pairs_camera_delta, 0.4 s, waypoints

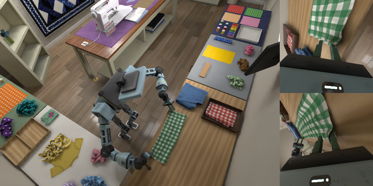R 106 573 1473, 56 -6 82, -41 84 35, 26. L 361 178 1718, 58 78 24, -59 19 78, 26. Base. Camera 1576, -8 -56 -82

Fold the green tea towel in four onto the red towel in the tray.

R: position x=-27 y=+9 z=-31 rotation rx=-0.1 ry=+0.0 rz=+0.0 | L: position x=-31 y=-32 z=-2 rotation rx=+0.1 ry=-0.4 rz=+0.3
